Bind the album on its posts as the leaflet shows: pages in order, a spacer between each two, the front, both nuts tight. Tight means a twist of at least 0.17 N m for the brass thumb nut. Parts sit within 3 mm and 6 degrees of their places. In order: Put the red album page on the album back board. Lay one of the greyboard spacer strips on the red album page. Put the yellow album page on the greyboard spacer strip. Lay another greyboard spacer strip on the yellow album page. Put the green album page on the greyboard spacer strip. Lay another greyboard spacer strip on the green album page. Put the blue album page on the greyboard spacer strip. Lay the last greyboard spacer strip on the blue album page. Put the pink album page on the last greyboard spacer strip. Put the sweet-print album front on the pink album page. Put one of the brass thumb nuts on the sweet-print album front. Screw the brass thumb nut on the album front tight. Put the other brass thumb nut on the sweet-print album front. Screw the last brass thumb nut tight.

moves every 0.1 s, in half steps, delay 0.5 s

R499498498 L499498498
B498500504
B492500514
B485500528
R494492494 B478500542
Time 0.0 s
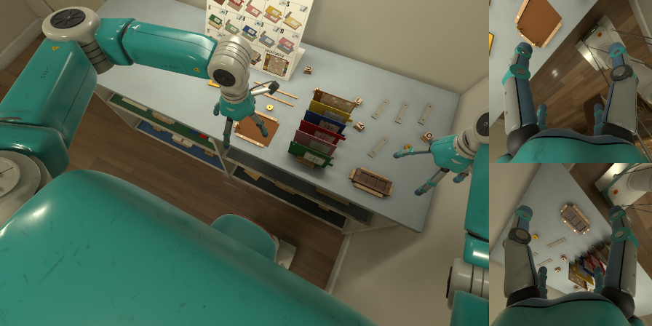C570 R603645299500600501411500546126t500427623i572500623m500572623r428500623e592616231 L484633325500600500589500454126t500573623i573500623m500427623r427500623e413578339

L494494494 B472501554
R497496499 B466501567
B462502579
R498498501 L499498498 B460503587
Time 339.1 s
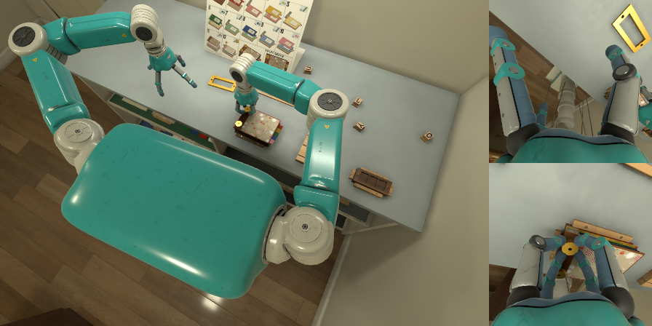C570 R485694376500600499557500418020t500483623i516500623m500517623r482500623e539631329 L421662387500600500545500589124t500569623i594500610m500431623r404500608e350611371

R499498498501610497500
R499496498501616497500
R499498498500618500500e502504499
R500498500500616500500
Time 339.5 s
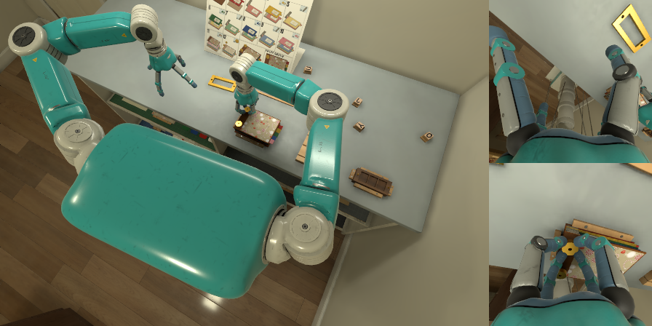C570 R485694376500600499552499415019t500484623i516500622m500516623r483500623e539631329 L421662387500600500545500589124t500569623i594500610m500431623r404500608e350611371

R500496500501616497500
R500496500501616497500
R500498500502616499500t500507497i491500496m500489495r511500495e500504500
R500498500500616500500t500508496i489501495m500487494r512501494
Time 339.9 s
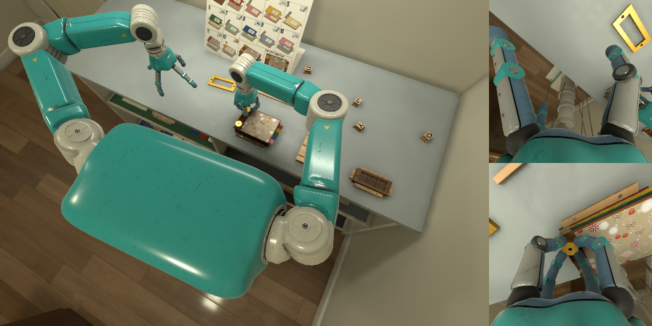C570 R485694376500600500474500403019t500484623i516500623m500516623r483500623e539632329 L421662387500600500545500589124t500569623i594500610m500431623r404500608e350611371

R500496500499618498500i488501494m500486493r513501493
R500496500499618498500t500509496r513501494
R499496498502616499500t500508496i489501495m501488494r511501495
R499496498502616499500i488501494m501487494r512501494e502504499
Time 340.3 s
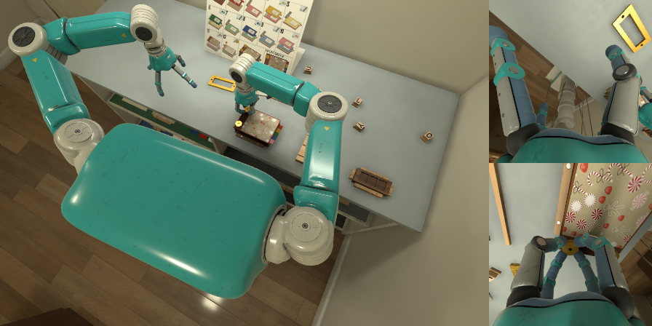C570 R485694376500600500406500465019t500484623i516500623m500516623r484500623e539633329 L421662387500600500545500589124t500569623i594500610m500431623r404500608e350611371

R500498500501616497500t500507496i490501495m501489495r511501495
R500496500499616498500t500506497i492501496m501491496r509501496
R501496497500616500500i491501496m501490496r509501496
R501498497502616499500i492501496m501491496r509501496e502510496
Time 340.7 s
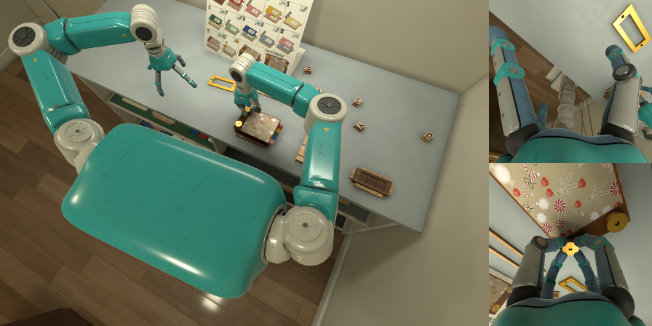C570 R485694376500600499408500539019t500484623i516500623m500516623r484500623e539634329 L421662387500600500545500589124t500569623i594500610m500431623r404500608e350611371

R499498498501616497500i492501497m501491496r509501496
R499496498501616497500t500507497i491501496m501490496r510501496
R499496498500616500500i492501497m501491496r509501496e501510497
R499498498502616499500i492501497m501491496r509501496
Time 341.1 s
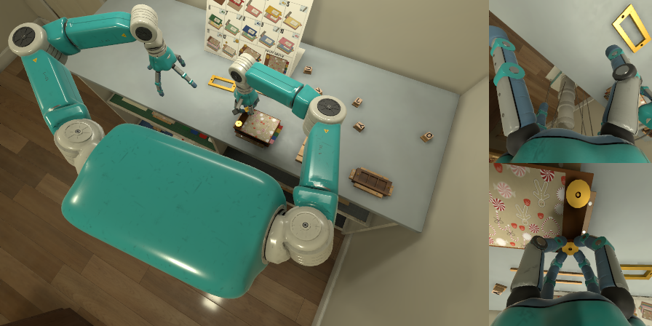C570 R485694376500600499469501595019t500484623i516500623m500516623r484500623e539636328 L421662387500600500545500589124t500569623i594500610m500431623r404500608e350611371

R499496498502616499500t500506497i492501497m501491496r509501496
R499496498502616499500i492501497m501491496r509501496
R499498498500616500500i492501496m501491496r510501496e500514496
R499498498500610500500i492501496m501491496r509501496
